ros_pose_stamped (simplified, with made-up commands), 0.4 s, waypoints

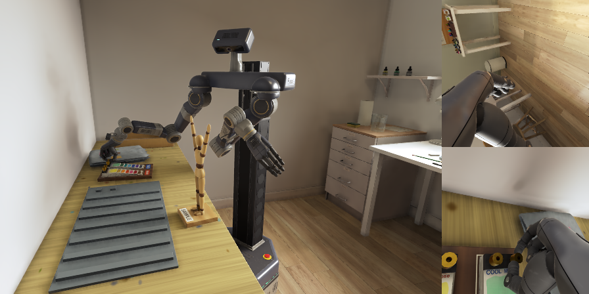R 480 -508 51, 0 0 -100, 43 -90 0, 4, tips 18 33 106, 18 60 108, 6 45 63, -10 42 56, -22 42 51. L 199 342 186, -70 29 -65, -58 -76 29, 96, tips 15 12 123, 21 -106 124, 4 -106 125, -13 -107 122, -28 -104 102. Base. Camera 1057 882 533, -70 -66 -27, -69 72 1
right_pose: {position: {x: 0.4801, y: -0.5080, z: 0.0505}, orientation: {x: -0.975, y: -0.221, z: -0.001, w: 0.001}}
right_gripper: {position: 0.0038}
right_thumb: {thumb_x: 0.0182, thumb_y: 0.0335, thumb_z: 0.1062}
right_index: {index_x: 0.0181, index_y: 0.0600, index_z: 0.1075}
right_middle: {middle_x: 0.0064, middle_y: 0.0445, middle_z: 0.0630}
right_ring: {ring_x: -0.0097, ring_y: 0.0416, ring_z: 0.0562}
right_little: {little_x: -0.0220, little_y: 0.0418, little_z: 0.0511}
left_pose: {position: {x: 0.1992, y: 0.3417, z: 0.1855}, orientation: {x: 0.840, y: -0.346, z: -0.418, w: 0.000}}
left_gripper: {position: 0.0960}
left_thumb: {thumb_x: 0.0150, thumb_y: 0.0120, thumb_z: 0.1231}
left_index: {index_x: 0.0211, index_y: -0.1057, index_z: 0.1242}
left_middle: {middle_x: 0.0040, middle_y: -0.1062, middle_z: 0.1253}
left_ring: {ring_x: -0.0125, ring_y: -0.1069, ring_z: 0.1215}
left_little: {little_x: -0.0282, little_y: -0.1044, little_z: 0.1022}
base: {forward: 0.0000, left: 0.0000, turn_left: 0.000}

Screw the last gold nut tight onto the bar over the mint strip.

right_pose: {position: {x: 0.4806, y: -0.5065, z: 0.0504}, orientation: {x: -1.000, y: -0.020, z: 0.001, w: 0.000}}
right_gripper: {position: 0.0042}
right_thumb: {thumb_x: 0.0188, thumb_y: 0.0323, thumb_z: 0.1063}
right_index: {index_x: 0.0181, index_y: 0.0609, index_z: 0.1076}
right_middle: {middle_x: 0.0064, middle_y: 0.0447, middle_z: 0.0630}
right_ring: {ring_x: -0.0095, ring_y: 0.0419, ring_z: 0.0560}
right_little: {little_x: -0.0216, little_y: 0.0416, little_z: 0.0512}
left_pose: {position: {x: 0.1995, y: 0.3415, z: 0.1855}, orientation: {x: 0.840, y: -0.347, z: -0.418, w: 0.001}}
base: {forward: -0.0001, left: 0.0000, turn_left: 0.000}
